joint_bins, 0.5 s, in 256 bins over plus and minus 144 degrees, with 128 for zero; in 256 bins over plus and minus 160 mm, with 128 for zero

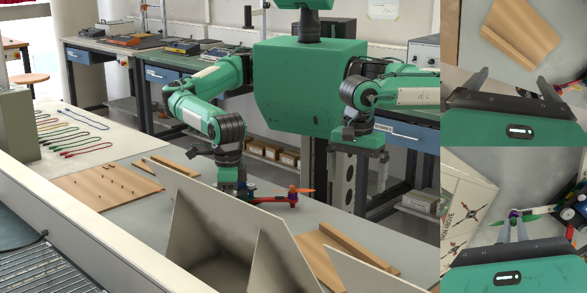R joints 87 -3 -85 58 -96 93 -61, 674 102 77, 0 0 -100, -85 -52 0, 15. L joints 105 63 -96 103 98 -96 -143, 564 384 171, 0 0 -100, -3 -100 0, 110. Torso joints 594. Base. Camera 1688 825 680, -76 -56 -33, -58 81 -4

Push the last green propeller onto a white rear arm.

127 128 128 128 128 127 128 0 128 128 128 128 128 128 128 255 128 128 128 128
